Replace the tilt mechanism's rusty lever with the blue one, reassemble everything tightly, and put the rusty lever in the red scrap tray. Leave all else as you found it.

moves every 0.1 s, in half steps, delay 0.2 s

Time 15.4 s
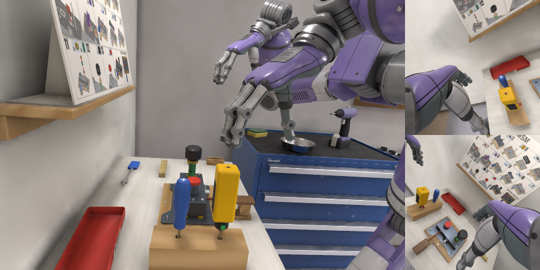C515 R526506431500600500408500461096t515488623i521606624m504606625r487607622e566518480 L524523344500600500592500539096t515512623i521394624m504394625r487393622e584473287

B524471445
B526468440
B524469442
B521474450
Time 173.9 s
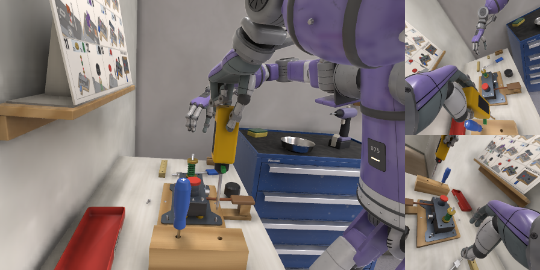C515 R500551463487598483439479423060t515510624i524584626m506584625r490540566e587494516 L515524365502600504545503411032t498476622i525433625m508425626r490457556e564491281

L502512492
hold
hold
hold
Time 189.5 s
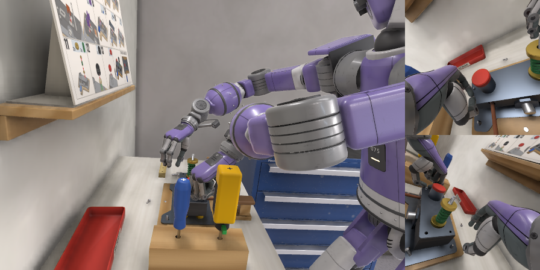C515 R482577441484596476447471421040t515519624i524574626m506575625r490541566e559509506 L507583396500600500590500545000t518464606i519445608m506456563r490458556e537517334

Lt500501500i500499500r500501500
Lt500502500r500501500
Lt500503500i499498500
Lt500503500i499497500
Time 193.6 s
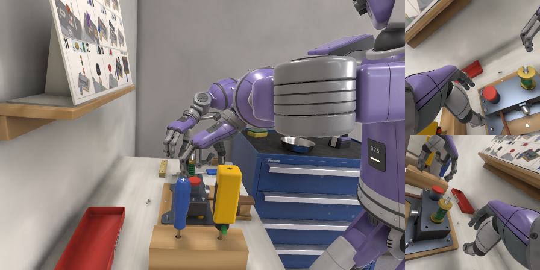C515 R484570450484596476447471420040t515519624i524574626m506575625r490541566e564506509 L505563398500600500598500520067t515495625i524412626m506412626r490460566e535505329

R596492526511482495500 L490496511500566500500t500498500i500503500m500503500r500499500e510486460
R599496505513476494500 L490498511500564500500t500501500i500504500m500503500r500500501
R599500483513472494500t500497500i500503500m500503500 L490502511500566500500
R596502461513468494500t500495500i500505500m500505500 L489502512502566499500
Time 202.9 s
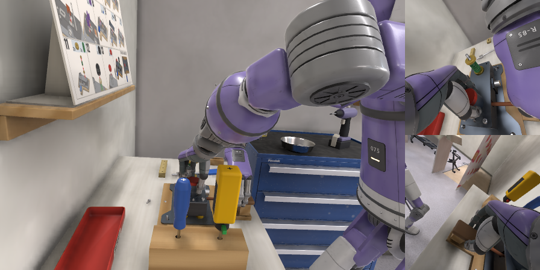C515 R532585407500600500508500400030t514525624i523569626m505569625r490543555e551517498 L500578405500600501554501416030t516478624i524433626m506432625r490460559e535493323

Lr500499499
hold
hold
L500494500497500499500
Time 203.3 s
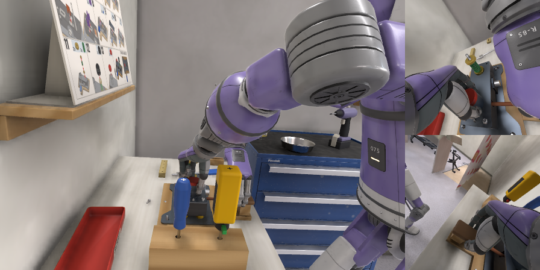C515 R532585407500600500508500400030t514525624i523569626m505569625r490543555e551517498 L500578405500600501554501416030t515478624i524433626m506432625r490458556e535493323

L498490501493500500500e499496506
L498486504490500499500t501485497m500507498r500499500e498498508
L501484504490500499500t501483496i498509497e498498508
Lt501481495i498510497m500509497
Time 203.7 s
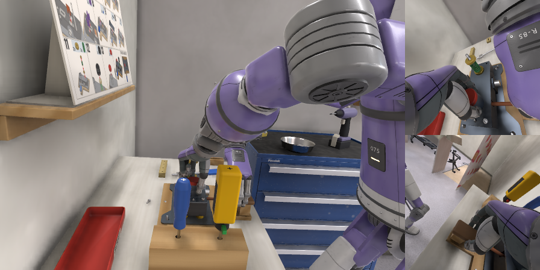C515 R532585407500600500508500400030t514525624i523569626m505569625r490543555e551517498 L500577405500600498554499416031t515478624i524433626m506431625r490458556e535493324

Li498511497
Lt501481495
hold
hold
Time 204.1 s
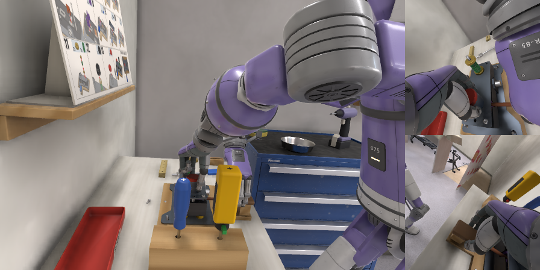C515 R532585407500600500508500400030t514525624i523569625m505569625r490543555e551516498 L500576405500600494554495416030t515478624i524433626m506432625r490457556e535493325

hold
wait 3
L499490503493500500500
L499482506487500499500e496490519
L498478508484500498500e495492522
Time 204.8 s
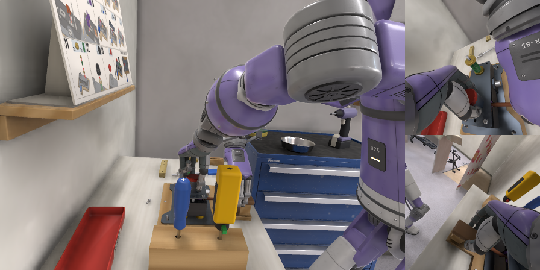C515 R532585407500600500508500400030t514525624i523569625m505569625r490543555e551516498 L500576405500600494554495416030t515477624i524433626m506431625r490457556e535493325

L500482507486500497500e495494522
L501488504492500498500e497494514
L499490503e499498506
L501494502
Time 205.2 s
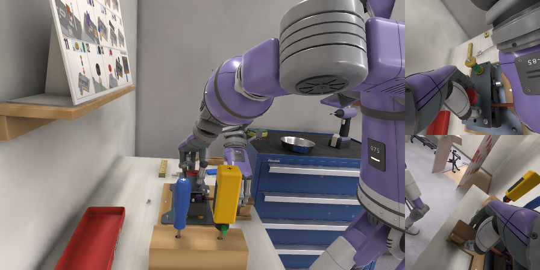C515 R532585407500600500508500400030t514525624i523569626m505569625r490543555e551517498 L500572406502599484554485417030t515478624i524433626m506432625r490457556e534491329

hold
hold
hold
hold
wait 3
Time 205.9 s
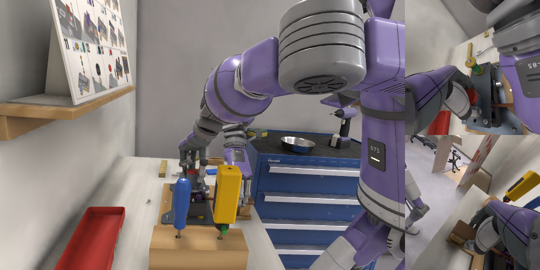C515 R532585407500600500508500400030t514525624i523569625m505569625r490543555e551517498 L500572407502599483554485417030t515477624i524433626m506432625r490457556e534491329

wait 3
R502490499
R502480499501500502500
R501472502
R506472501499500503500
R520480501
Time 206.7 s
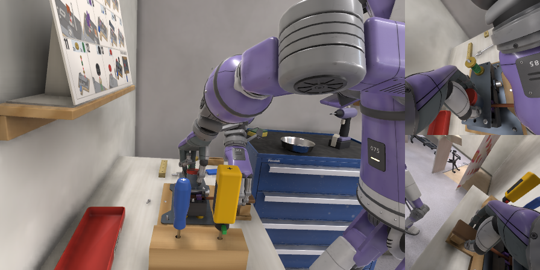C515 R532583407500600500508500400030t514525624i523569625m505569625r490543555e551516498 L500572407502599483554485417030t515477624i524433626m506432625r490457556e534491329

R537490502
R548498504
R554498506
R554498506
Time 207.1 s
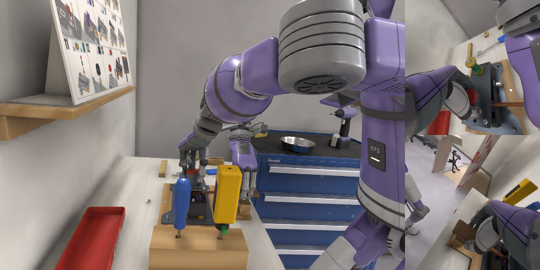C515 R536580408499600500508500400030t514525624i523569625m505569625r490543555e553514500 L500572407502599483554485417030t515477624i524433626m506432625r490457556e534491329

R551498505e517496511
R545500504e513496508
R534498502
R520498501
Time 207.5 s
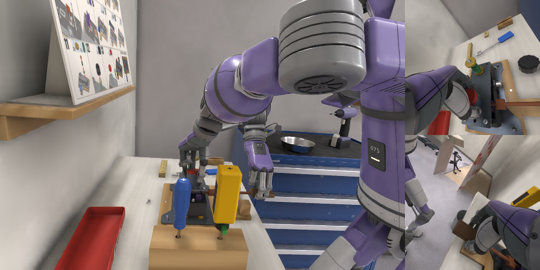C515 R547580409499600500508500400030t514525624i523569625m505569625r490543555e557514503 L500572407502599483554485417030t515477624i524433626m506432625r490457556e534491329

hold
R500500500
hold
hold
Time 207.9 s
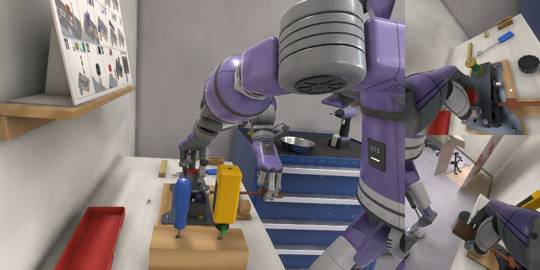C515 R552579409499600500508500400030t514525624i523569625m505569625r490543555e559514504 L500572407502599483554485417030t515477624i524433626m506432625r490457556e534491329

hold
hold
R500498512
R499498527
R494498554
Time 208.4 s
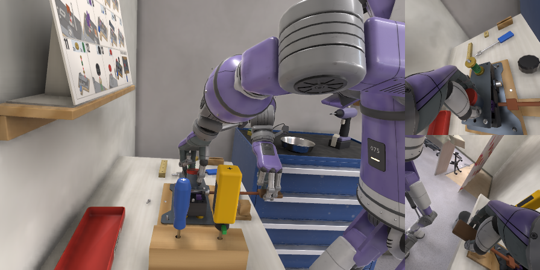C515 R552580409499600500508500400030t514525624i523569625m505569625r490543555e559514504 L500572407502599483554485417030t515477624i524433626m506431625r490457556e534491329

R491498578
R490498595
R489498605
R485498610
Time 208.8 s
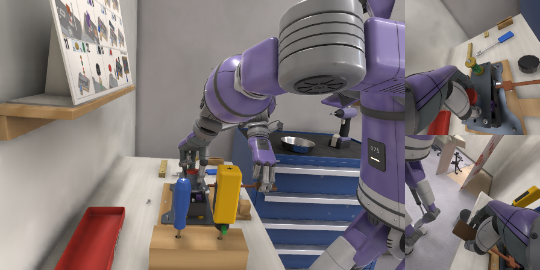C515 R550579422499600500508500400030t514525624i523569625m505569625r490543555e568508510 L500572407502599483554485417030t515477624i524433626m506432625r490457556e534491329

R479500607501496502500
R468506604503488501500
R456510598502478499500
R441516589502466499500
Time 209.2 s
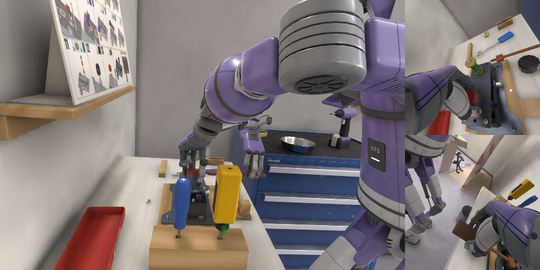C515 R547579444498600500509500400030t514525624i523569625m505569625r490543555e584497516 L500572407502599483554485417030t515477624i524433626m506432625r490457556e534491329

R430522576500458500500
R439538556500462500500
R452552541502472499500
R474554522502484499500
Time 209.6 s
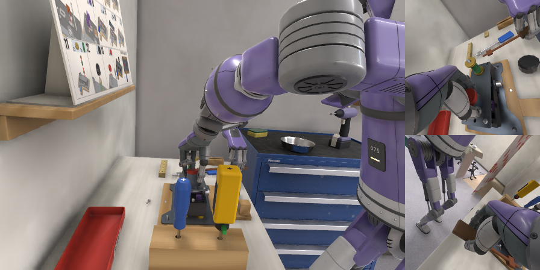C515 R535583462499600499533500405030t514525624i523569625m505569625r490543555e581499515 L500572407502599483554485417030t515477624i524433626m506432625r490457556e534491329

R491542508
R500530500
R502522499t503533488i499482494m500483493
Rt501512497i500494498m500494498e491498497 Lm500510496
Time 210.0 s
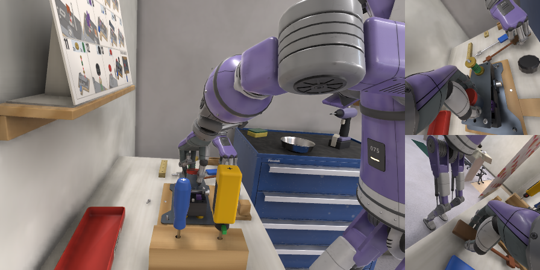C515 R530594466500600499542499409030t514525624i523569625m505569625r490543555e572505512 L500572407502599483554485417030t515477624i524433626m506432625r490457556e534491329

Rt500499500i500501500m500501500
R500498500t500499500
Rt500499500i499502500m500502500
Rt500499500i499502500m500502500
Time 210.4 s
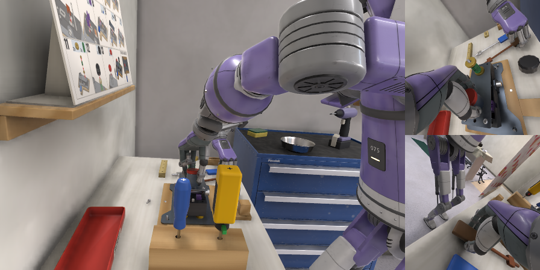C515 R530596466500600500542500409034t514522624i523570625m505571625r490543555e570506511 L500572407502599483554485417030t515478624i524433626m506432625r490457556e534491329

Rt500495499i500505500m500505500r500499502
Rt501490500i501509500m500509500r500499505
Rt501493500i501507500m501507500r500499505
Ri501503500m501503500r500499505
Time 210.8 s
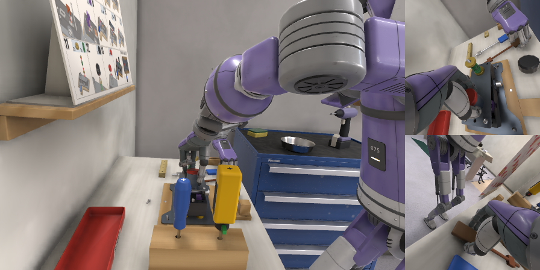C515 R530596466500600500542500409041t514519624i523575626m505575625r490543556e571506511 L500572407502599483554485417030t515478624i524433626m506432625r490457556e534491329

Rt501500500r500499505
Rr500499504
Rr500499503
Rr500499502
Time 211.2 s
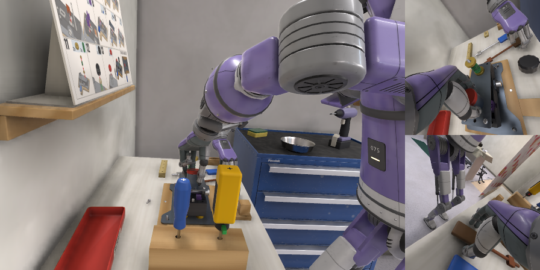C515 R530596466500600500542500409051t515514624i524579626m506580625r490541563e571506511 L500572407502599483554485417030t515478624i524433626m506432625r490457556e534491329

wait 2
R500492500
R500480500
R497460502
R491450508t500499500i500501500m500501500
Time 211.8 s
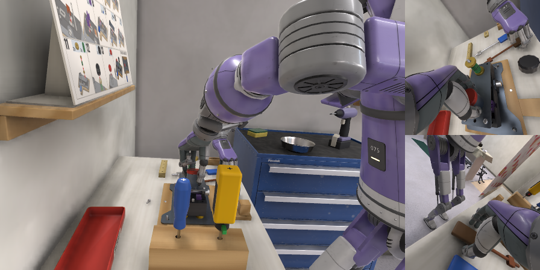C515 R530595466500600500542500409051t515514624i524579626m506580625r490540566e571505512 L500572407502599483554485417030t515478624i524433626m506432625r490457556e534491329

R471458526500506500500
R452476543500510500500
R445494550502510499500
R448504545502508499500
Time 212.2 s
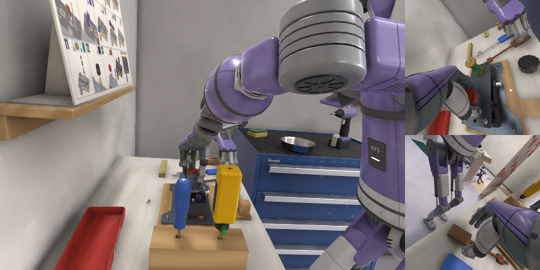C515 R527587468499600500540500409052t515513624i524580626m506580625r490540566e573503513 L500572407502599483554485417030t515477624i524433626m506432625r490457556e534491329

R466508532500504500500
R480508520
hold
R497502502
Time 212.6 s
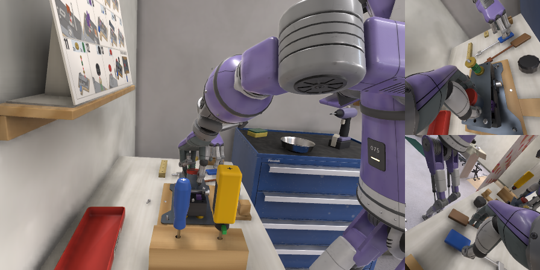C515 R517587478500600500535500406053t515513624i524580626m506581625r490540566e568505511 L500572407502599483554485417030t515478624i524433626m506432625r490457556e534491329

hold
R500500500
hold
hold
hold
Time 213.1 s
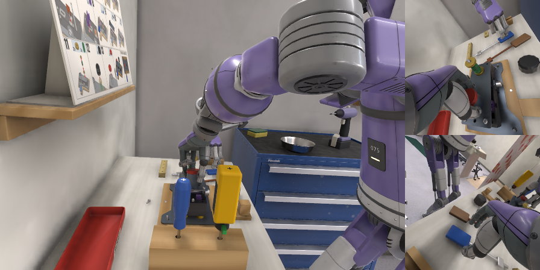C515 R516587479500600500535500406053t515513624i524580626m506581625r490540566e567505510 L500572407502599483554485417030t515478624i524433626m506432625r490457556e534491329

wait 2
R502510499
R502522499
R504532499
R504534499
R502530499
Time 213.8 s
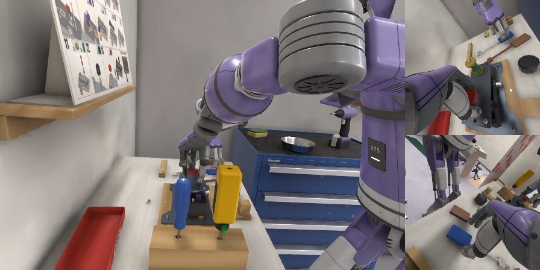C515 R516589479500600500535500406053t515513624i524580626m506581625r490540566e567506510 L500572407502599483554485417030t515478624i524433626m506432625r490457556e534491329

R502522499
R500512500
hold
hold
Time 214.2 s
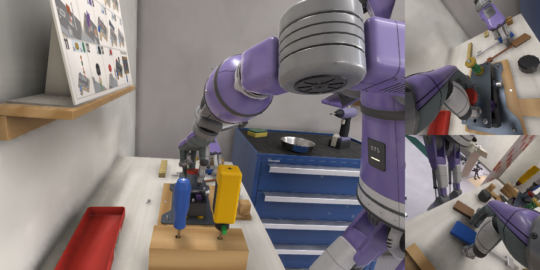C515 R517595478500600500535500406053t515513624i524580626m506581625r490540566e565509509 L500572407502599483554485417030t515478624i524433626m506432625r490457556e534491329

Rt500503500i500497500m500497500
Rt500505500i500495500m500495500
Rt500505500i500495500m500495500
Rt500504500i500495500m500495500
Rt500504500i500494500m500495500
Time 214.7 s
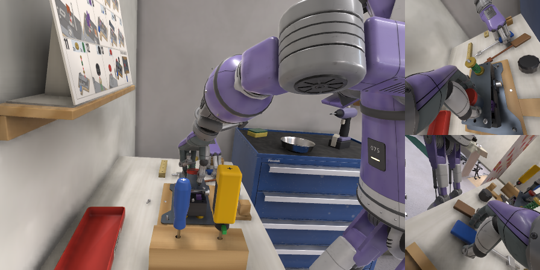C515 R517596479500600500535500406048t515515624i524578626m506578625r490540566e565509509 L500572407502599483554485417030t515478624i524433626m506432625r490457556e534491329

Rt500504500i500494500m500495500
Rt500504500i500494500m500495500
Rt500504500i500494500m500495500
Rt500499500i500499500m500494500
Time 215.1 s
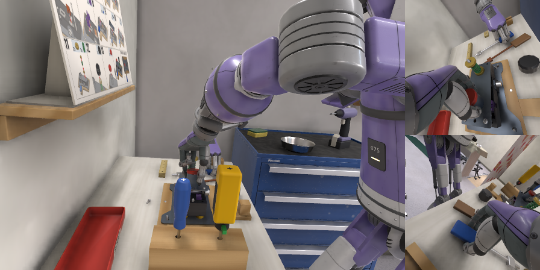C515 R517596479500600500535500406036t515520624i524571626m506572625r490540566e565509509 L500572407502599483554485417030t515478624i524433626m506432625r490457556e534491329

Rt500509499i499495499m500496499
Rt502527493i498487496m500490495r500500498
Rt504542484i497480493m499483492r500500497
Rt505544481i497478492m499480491r500500497
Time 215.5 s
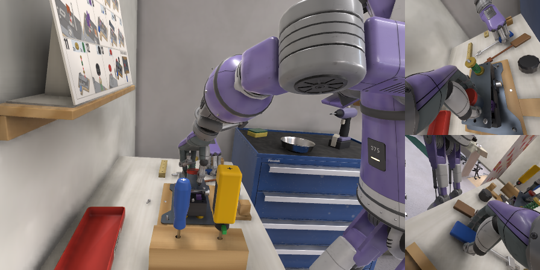C515 R517596479500600500535500406033t515520625i524568626m506568626r490540566e565509509 L500572407502599483554485417030t515478624i524433626m506432625r490457556e534491329

Rt505544480i497476491m499478490r500500497
Rr500500497
Rr500500497
Rr500500497
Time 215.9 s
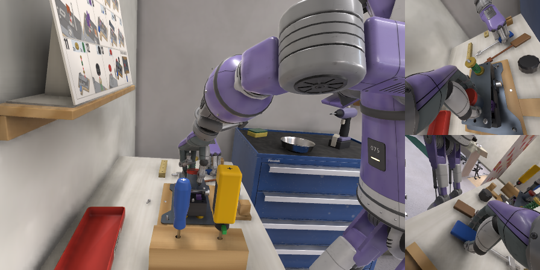C515 R517596479500600500535500406030t515523624i523568626m506568625r490540562e565509509 L500572407502599483554485417030t515478624i524433626m506432625r490457556e534491329

hold
Rr500501497
hold
R502498499
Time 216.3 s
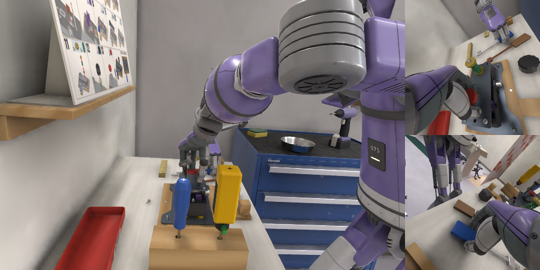C515 R517596479500600500535500406030t515523624i523568626m506568625r490540559e565509509 L500572407502599483554485417030t515478624i524433626m506432625r490457556e534491329

R502486499r500501499
R501470502
R502444499
R508424495500502500500
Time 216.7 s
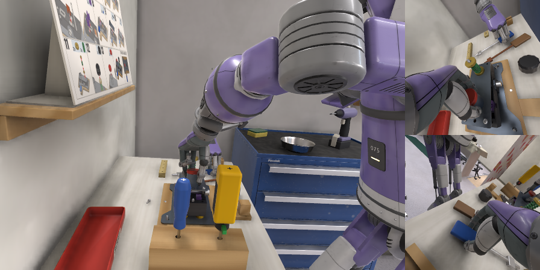C515 R517595478500600500535500406030t515523624i523568626m506568625r490542556e566509509 L500572407502599483554485417030t515478624i524433626m506432625r490457556e534491329

R530426476500508500500
R555442457500514500500
R578468440499518498500
R590486432499520498500
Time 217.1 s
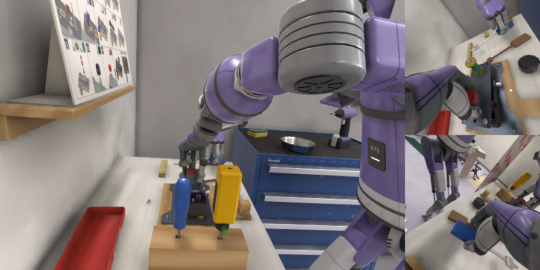C515 R519582477500600501533501406030t515523624i523568626m506568625r490542556e572503512 L500572407502599483554485417030t515478624i524433626m506432625r490457556e534491329

R591496427497522499500
R587498424498522501500e553480511
R576500415498518501500
R562500405498514501500
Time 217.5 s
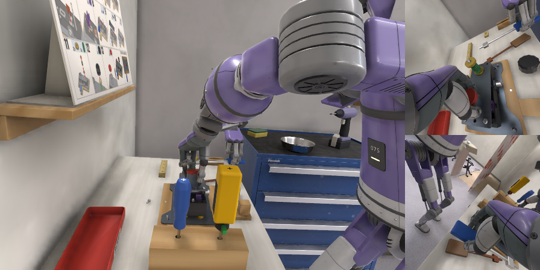C515 R536578463500600501519501402030t515523624i523568626m507568625r490542556e585495516 L500572407502599483554485417030t515478624i524433626m506432625r490457556e534491329

R545500397499508498500
R530500388
R517500384
R512502387
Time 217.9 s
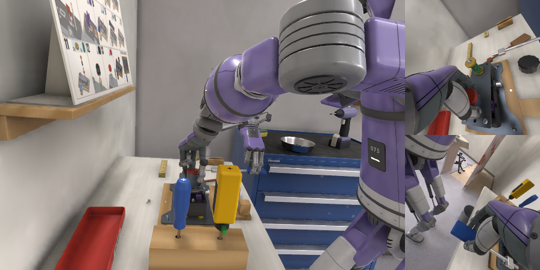C515 R550578444500600501509501400030t515523624i523568626m507568625r490542556e587496516 L500572407502599483554485417030t515478624i524433626m506432625r490457556e534491329

R510502391
R508502402e413556454
R505500430e437536462
R503500457e461522473
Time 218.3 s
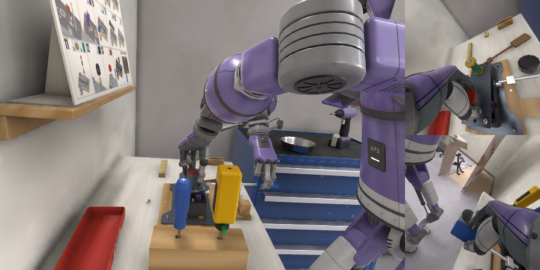C515 R553579420500600501509501400030t515523624i523568626m507568625r490542556e569508510 L500572407502599483554485417030t515478624i524433626m506432625r490457556e534491329

R501500480e482510488
Lt502481496
R500498500
hold
